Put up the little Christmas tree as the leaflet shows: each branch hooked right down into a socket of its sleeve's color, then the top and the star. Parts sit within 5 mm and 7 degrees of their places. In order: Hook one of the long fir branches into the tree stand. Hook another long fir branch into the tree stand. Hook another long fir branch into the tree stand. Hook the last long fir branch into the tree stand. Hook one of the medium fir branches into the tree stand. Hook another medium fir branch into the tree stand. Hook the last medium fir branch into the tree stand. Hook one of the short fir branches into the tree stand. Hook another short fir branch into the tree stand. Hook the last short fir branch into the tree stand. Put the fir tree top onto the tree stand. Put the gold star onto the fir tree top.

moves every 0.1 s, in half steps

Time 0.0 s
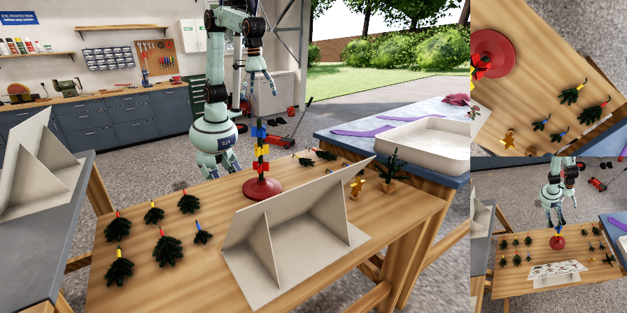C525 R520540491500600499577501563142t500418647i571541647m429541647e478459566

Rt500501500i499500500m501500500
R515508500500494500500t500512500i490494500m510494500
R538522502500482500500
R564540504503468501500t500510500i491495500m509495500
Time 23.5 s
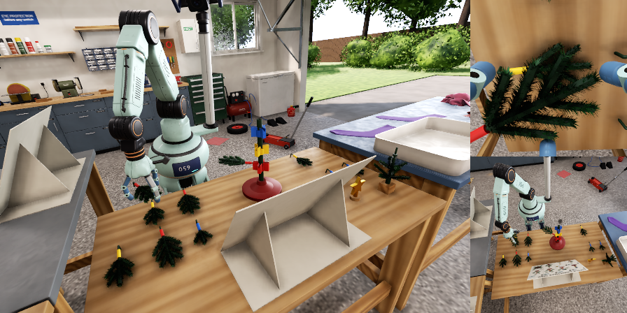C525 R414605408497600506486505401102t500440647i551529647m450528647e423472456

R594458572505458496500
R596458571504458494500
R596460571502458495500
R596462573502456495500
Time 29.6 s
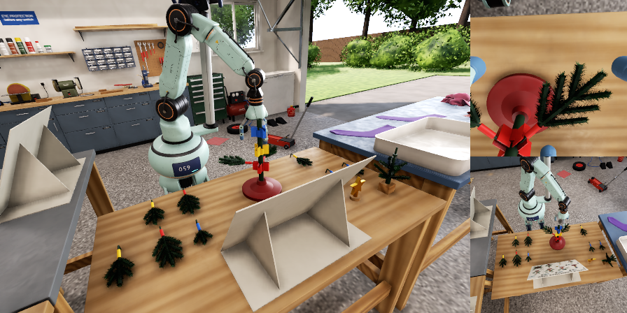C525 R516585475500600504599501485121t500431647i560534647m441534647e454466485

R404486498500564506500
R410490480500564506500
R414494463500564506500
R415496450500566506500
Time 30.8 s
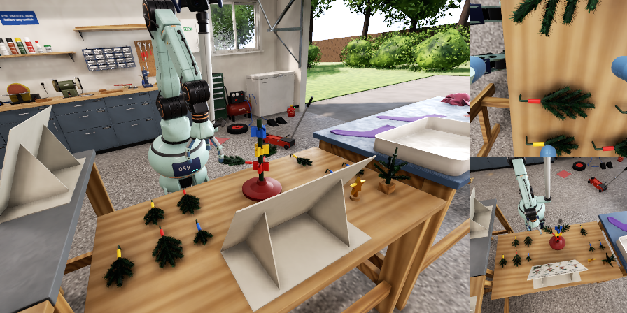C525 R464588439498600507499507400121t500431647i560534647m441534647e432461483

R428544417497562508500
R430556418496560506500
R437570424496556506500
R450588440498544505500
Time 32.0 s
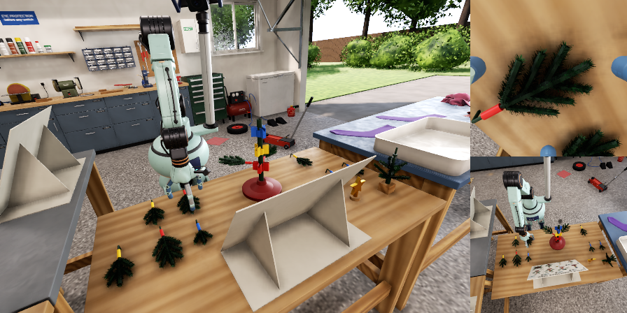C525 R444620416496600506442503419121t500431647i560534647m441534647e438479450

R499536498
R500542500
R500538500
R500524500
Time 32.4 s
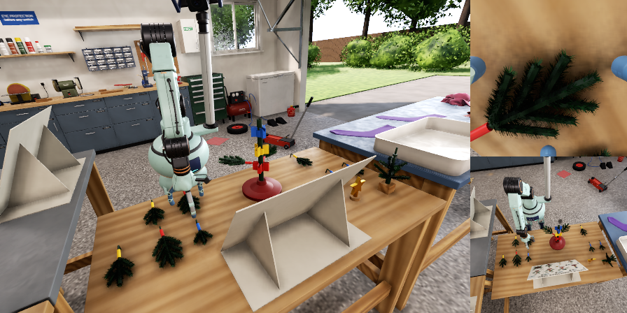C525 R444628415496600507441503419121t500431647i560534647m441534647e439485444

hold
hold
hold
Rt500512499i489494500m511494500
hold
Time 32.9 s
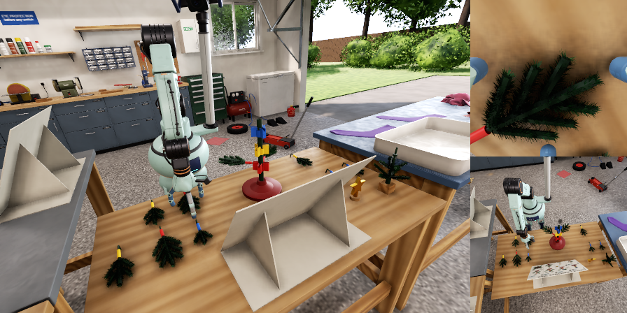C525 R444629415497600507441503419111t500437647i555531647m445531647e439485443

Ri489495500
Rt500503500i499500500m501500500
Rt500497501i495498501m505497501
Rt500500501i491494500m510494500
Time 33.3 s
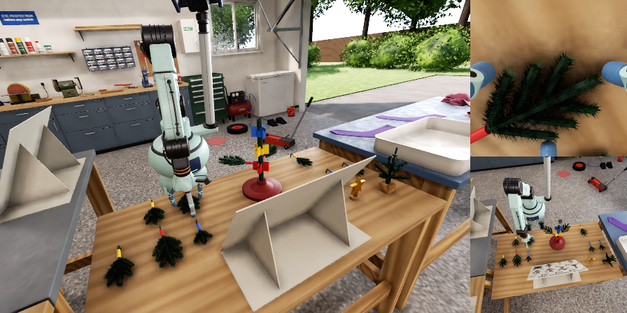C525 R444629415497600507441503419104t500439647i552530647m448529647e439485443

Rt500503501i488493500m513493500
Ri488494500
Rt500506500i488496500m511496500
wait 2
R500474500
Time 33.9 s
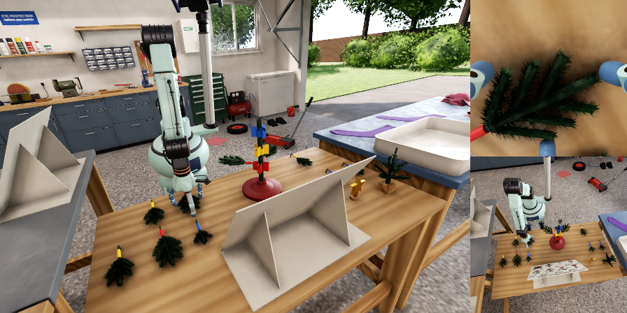C525 R444628415496600507441503419102t500439647i551528647m449528647e439485443

R504448499t500505501
R514436492498506501500
R528436484498512501500
R555438471496522500500
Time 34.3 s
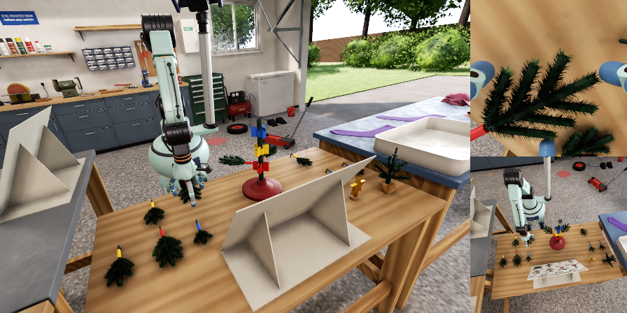C525 R448614413497600505436502423102t500439647i551528647m449528647e438478452

R579442460494530500500
R592444454492534501500
R593446454492536501500
R594448456493538499500
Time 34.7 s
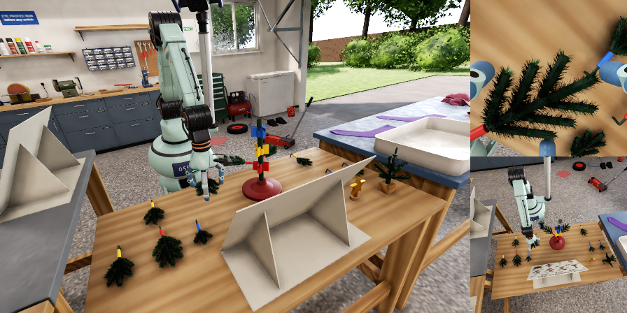C525 R469602403497600500418497443102t500439647i551528647m449528647e443476457

R595452457492538497500
R599452462490536497500
R601454472490536497500
R600458490492534497500
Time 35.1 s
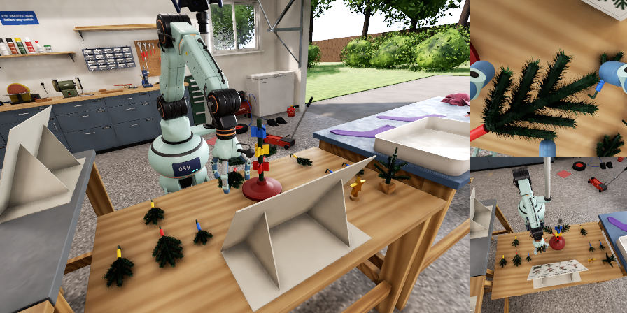C525 R488592397497600494407496465102t500439647i551528647m449528647e450477458

R593466506494532496500
R570484524495522498500
R543500532497510499500
R520504522
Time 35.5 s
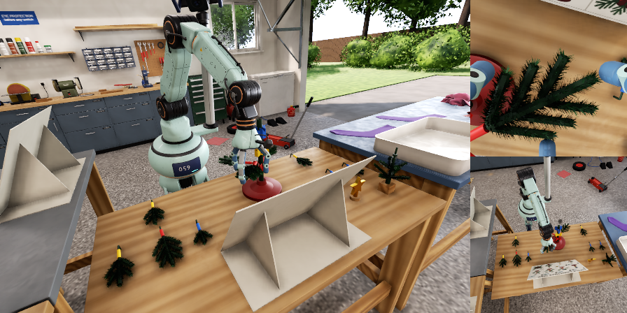C525 R504588401498600491402496481102t500439647i551528647m449528647e455478460

R506502509
hold
hold
R500500506499502498500
R503500514
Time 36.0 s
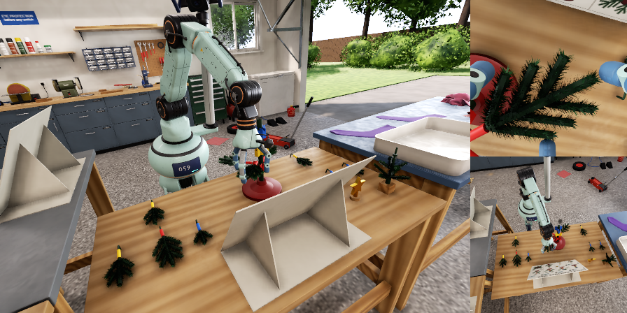C525 R504588402498600491402497482102t500439647i551528647m449528647e455478461

R505504517
R506506519
R506508515502500499500
R504510511
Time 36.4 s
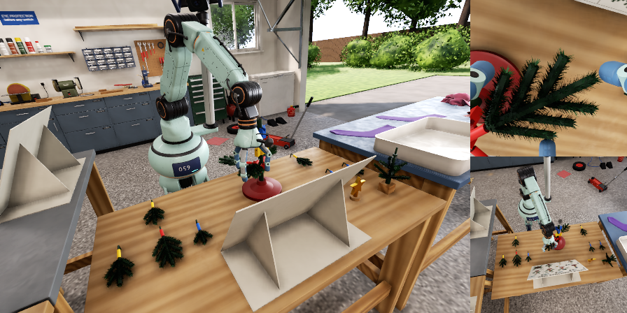C525 R505589406499600491402497482102t500439647i551528647m449528647e456477462

R502512506
R501510502
R500512500
R500512500
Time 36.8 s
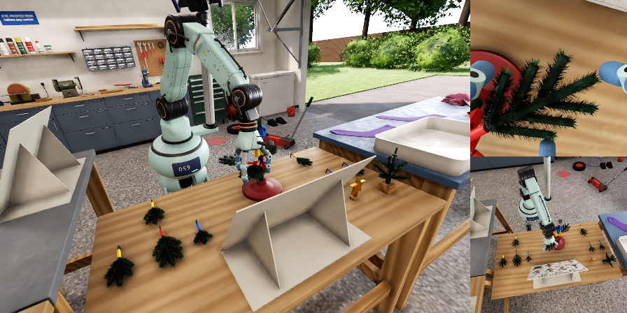C525 R506592407499600492402498482102t500439647i551528647m449528647e457478462

R500508500
hold
hold
hold
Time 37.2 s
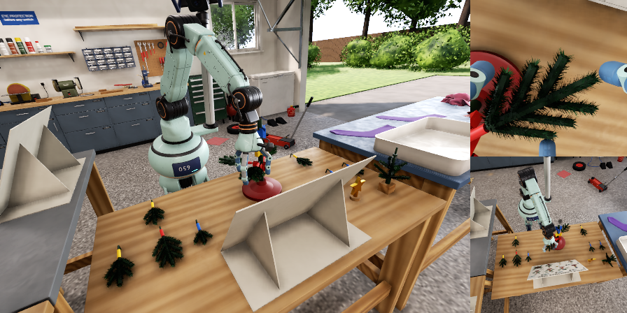C525 R506593407499600492402497482102t500439647i551528647m449528647e457478461

R500510500
R499520498
R501526497502500499500
R501526497506500498500
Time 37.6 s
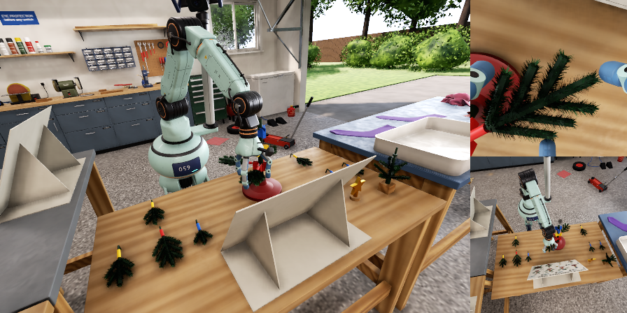C525 R506597407499600492402498482102t500439647i551528647m449528647e458480460

R499516498
R499504498501500497500
hold
hold
R500502500t500503500i491497500m508496500
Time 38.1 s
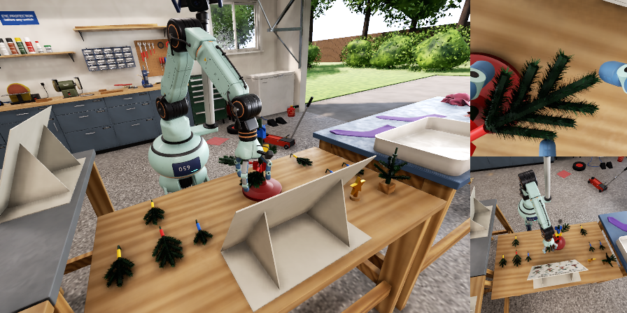C525 R506599406501600494402500482102t500439647i551528647m449528647e458481459

Rt500501500i497499500m503499500
Rt500499500i501501500m499501500
R500496500t500497500i503502500m497502500
R500476500t500495500i504502500m496503500
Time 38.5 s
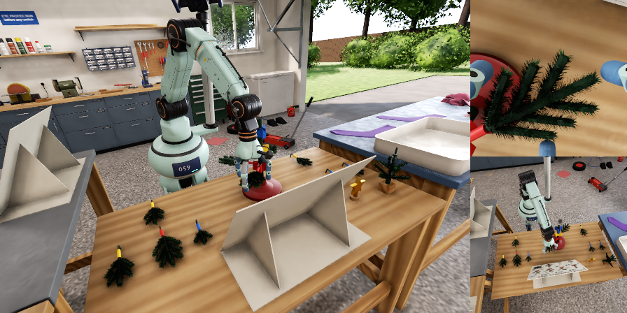C525 R506599407501600494402500482106t500437647i553529647m448529646e458481459

R497454499t500492499i508505500m491506500
R491448493501496502500t500495499i506505500m493505500
R480452482501492502500m496503500
R455466462503484501500
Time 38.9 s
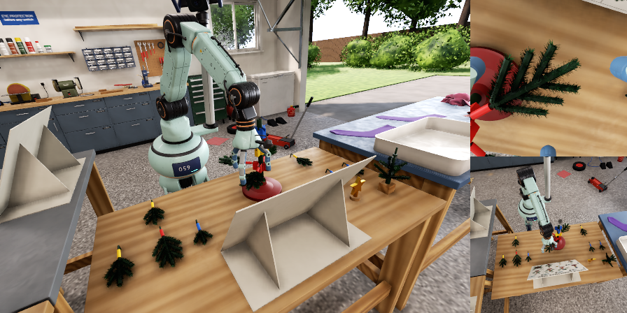C525 R504589405500600494402499479121t500431646i559534647m440534647e455477462

R428478445505476502500
R414492436505472502500
R408502432503468503500
R406512432503466503500
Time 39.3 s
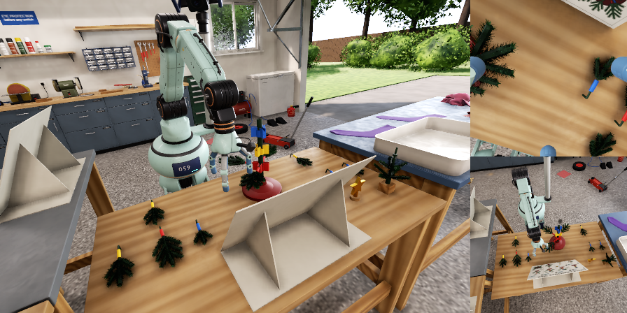C525 R486586391499600498409499459121t500431646i559534647m440534647e448478456

R409518435503468503500
R407526436503466503500
R408532438505466502500
R409540440505464502500
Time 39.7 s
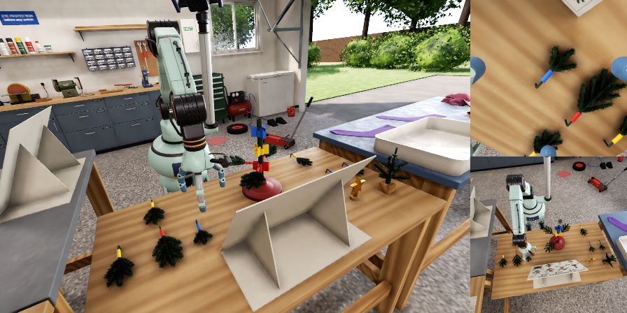C525 R465591377498600501422499437121t500431646i559534647m440534647e442484446

R412546443505464502500
R414552446503466501500
R417558449503468501500
R431570457503472501500
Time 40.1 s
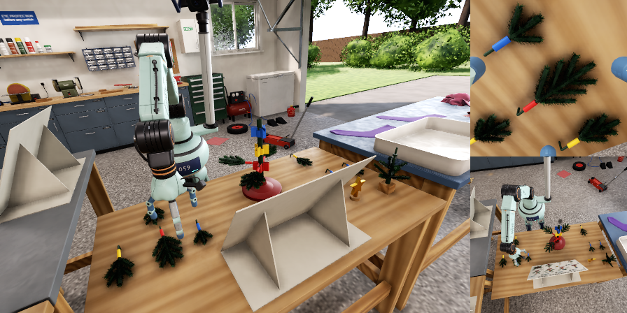C525 R446603365497600505441502419121t500431646i559534647m440534647e436494435

R446582468503478501500
R469576482500488500500
R488556492500496500500
R497530499
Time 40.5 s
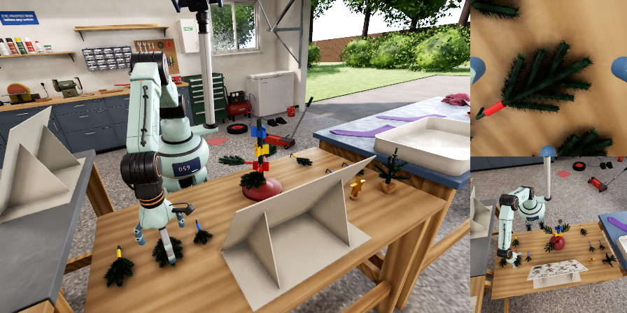C525 R439618360496600506450504413121t500431646i559534647m440534647e433506427

hold
R500500500498500501500
hold
R500502500
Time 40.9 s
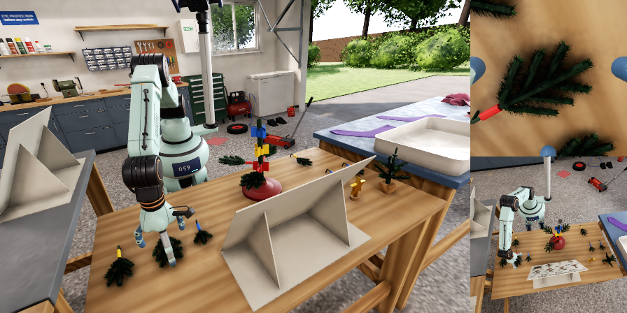C525 R438620360496600506450503413121t500431646i559534647m440534647e433506426

R500516500
R500532500501500497500
R502540499
R500538500
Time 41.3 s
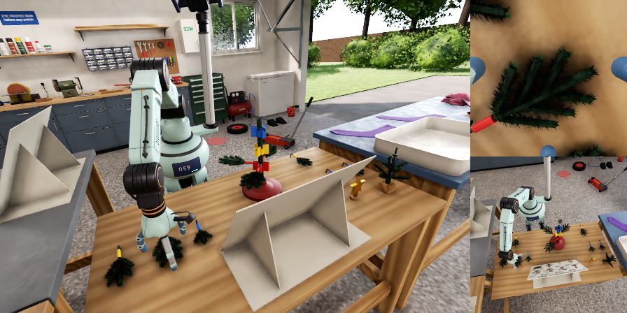C525 R438626360497600506450504413121t500431646i559534647m440534647e433510424

R500522500
hold
hold
Rt500510500i495497500m505497500
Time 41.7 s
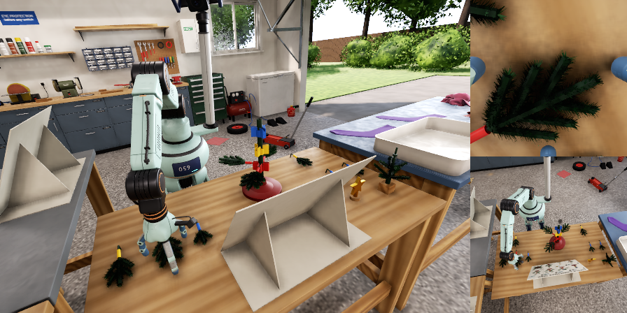C525 R438628360497600506450504413121t500431646i559534647m441534647e434512424

Rt500514500i490494500m511494500
Ri490494500
Rt500499500i498499500m502499500
Rt500500501i496498501m504498501
Rt500505501i491495501m509495501
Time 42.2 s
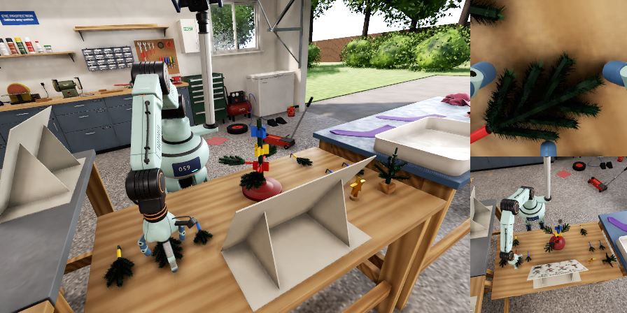C525 R438628360497600506451504413105t500440647i553530647m447530647e434512424

hold
Rt500508500i488494500m512494500
hold
hold
R500472500
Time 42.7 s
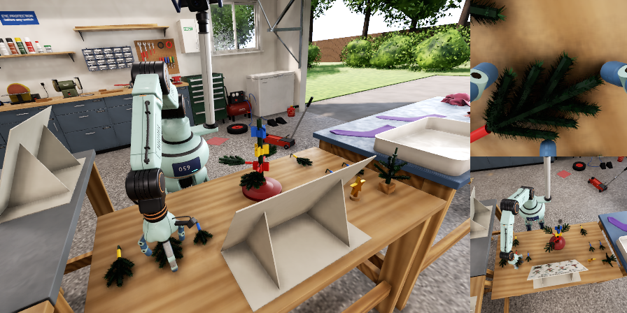C525 R438628360497600507451504413102t500442647i552529647m449529647e434512424

R503440501
R511420506500498500500
R526414511499496498500
R558418520499490498500
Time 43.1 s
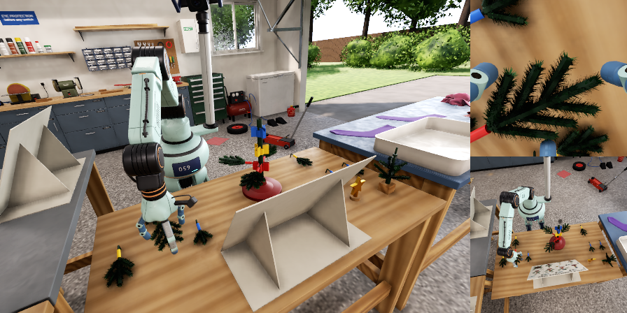C525 R443610361497600505453503412102t500442647i552529647m449529647e434501429

R586428532499486498500
R602438539499484496500
R605444542500482496500
R608450543500482496500
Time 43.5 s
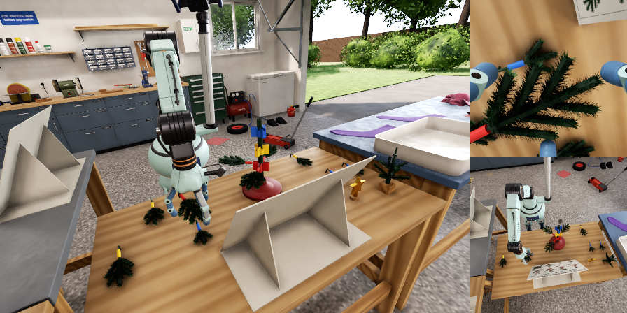C525 R465597370499600504465503407102t500442647i552529647m449529647e442491439

R608454543499482496500
R610456542499482496500
R610460544500482496500
R611464546498482494500
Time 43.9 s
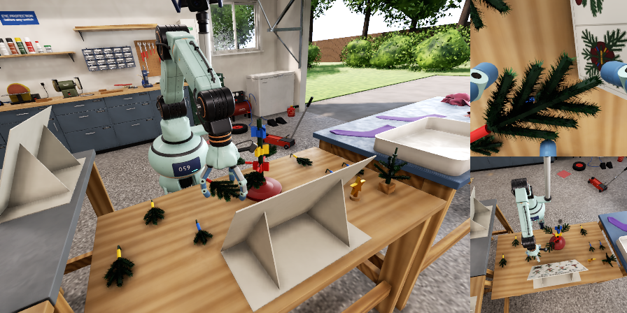C525 R490588380501600502478502402102t500442647i552529647m449529647e450487447

R612468548498482494500
R611470550499482496500
R612474552499482496500
R612478552499482496500
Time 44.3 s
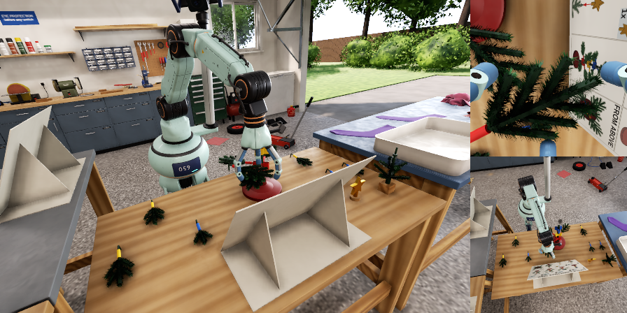C525 R511582391503600501490501401102t500442647i552529647m449529647e459486453

R612482554499482496500
R612488558498482494500
R609496562498482494500
R604506566497482497500
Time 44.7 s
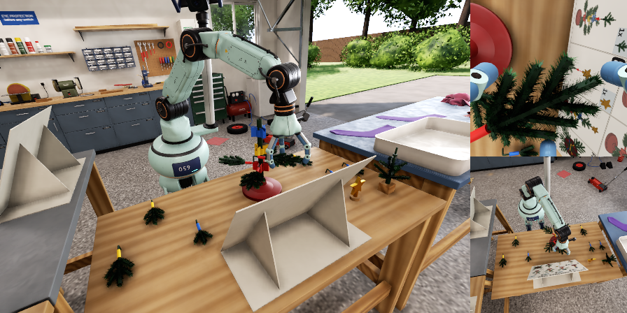C525 R536579404506600500504499400102t500442647i552529647m449529647e469489458

R600518572497482497500
R587530577499484496500
R572536577499484496500
R538532562499488496500
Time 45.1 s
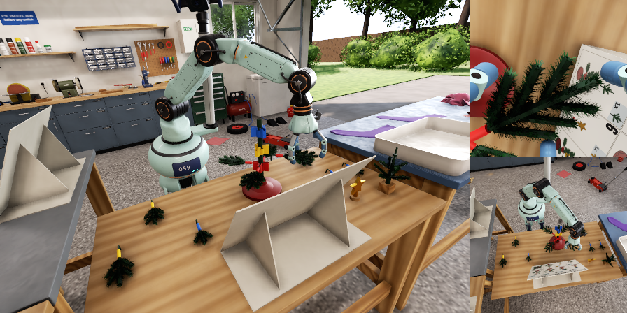C525 R556586422507600498518497402102t500442647i552529647m449529647e479494464

R505528543499494496500
R492514523499498498500
hold
hold
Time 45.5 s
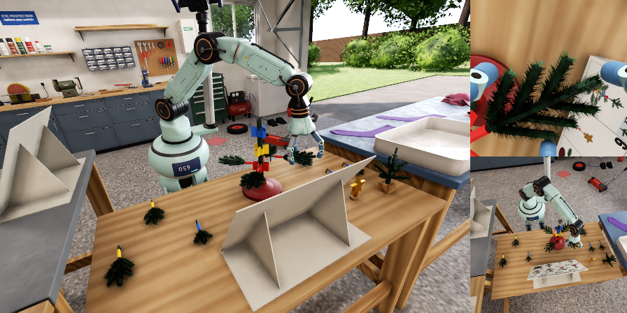C525 R555589426508600498519496402102t500442647i552529647m449529647e479493466

R499500498i488495500m512495500
hold
R494500502
R489502504
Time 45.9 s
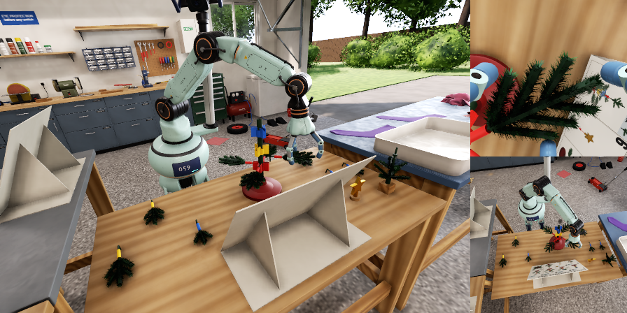C525 R555589427508600498519496402102t500442647i552530647m449529647e479492466

R483504505
R479506506
R483508507498500501500
R489510504
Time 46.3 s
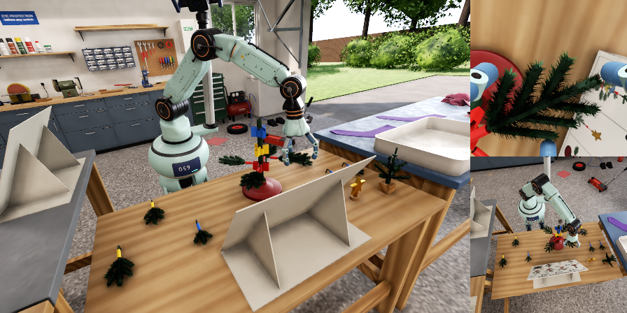C525 R551590428508600497519495402102t500442647i552530647m449529647e477490467

R496510501
R498512501
R500512500
R500512500
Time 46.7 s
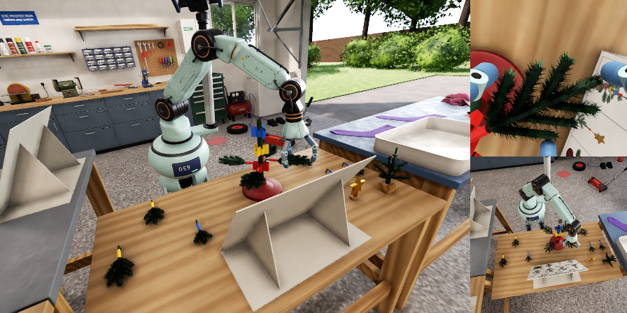C525 R551593428508600497519495402102t500442647i552530647m449529647e477490466

hold
R500502500
hold
hold
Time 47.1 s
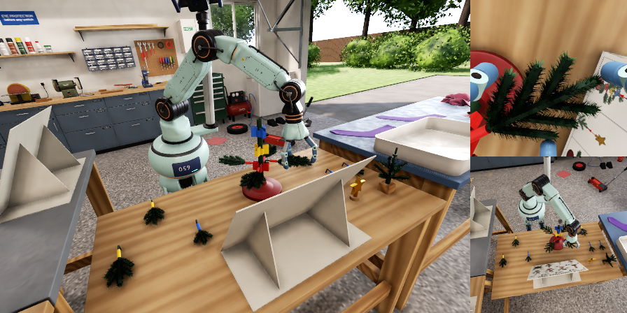C525 R550594428508600497519496402102t500442647i552530647m449529647e477490466

R500508500502500499500
R500518500504500499500
R502526499503500503500
R502528499505500507500
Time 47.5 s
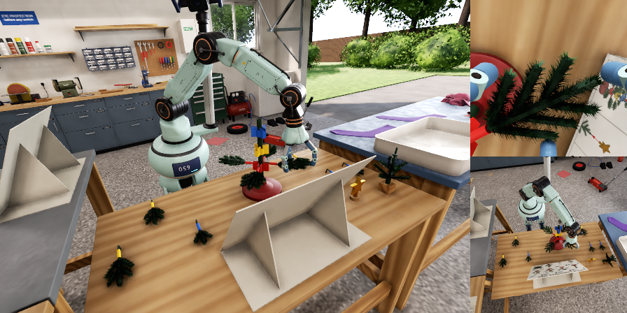C525 R550597428508600499519498402102t500442647i552530647m449529647e479493465

R502518499
hold
R500500500
Ri488496500m513496500
hold
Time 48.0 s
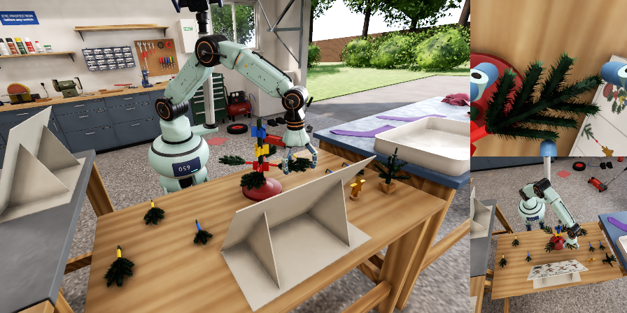C525 R551599428505600501519499402102t500442647i551530647m449529647e480495464

hold
R500502500t500503500i494498500m506498500
Rt500499500i500499500m500499500
Rt500498500i502501500m498501500
R500496500t500496500i504502500m497502500
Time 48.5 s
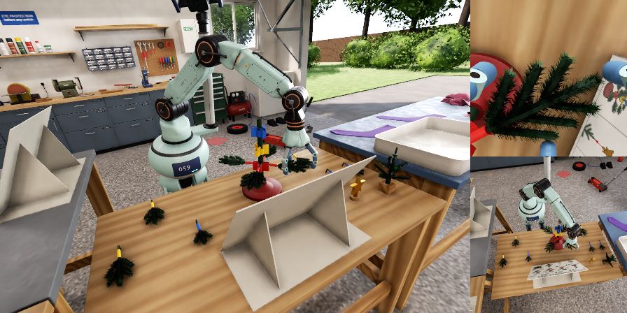C525 R551600428505600501519499402104t500441647i553530647m447530647e480495464

R500476500t500490500i507505500m493505500
R500456500i506504500
R501450502
R501452502m498501500
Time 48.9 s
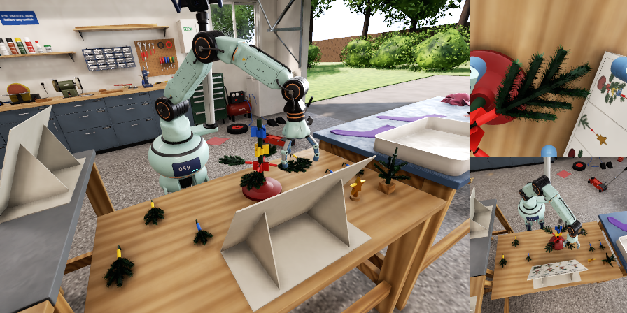C525 R551590428506600500519499402121t500431647i559534647m441534647e478492466

R500472500
hold
hold
R500500500
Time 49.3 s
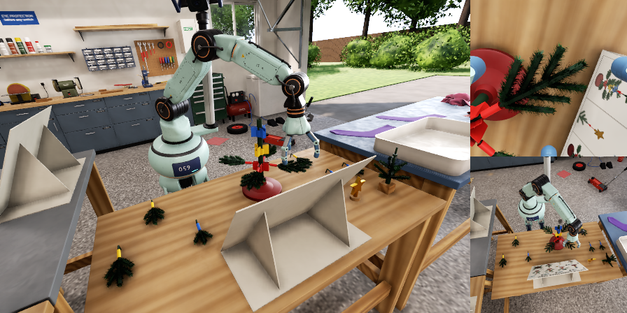C525 R551588428506600500519499402122t500431647i559534647m440535647e477490466

R501498502t500506500i496498500m504497500
R507488512500504500500t500512500i491495500m510494500
R516480528501510502500i491495500
R531482555503518501500t500499500i499499500m501499500
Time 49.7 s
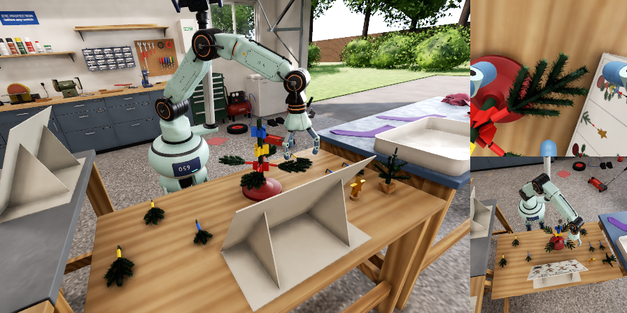C525 R552586431505600500516500401104t500441647i553531647m448530647e477490468

R546492581505526502500t500501500i495497500m505498500
R551506594504532505500t500497500i497498500m502499500
R553518595504534505500t500502499i497498499
R552528596505532502500t500504500
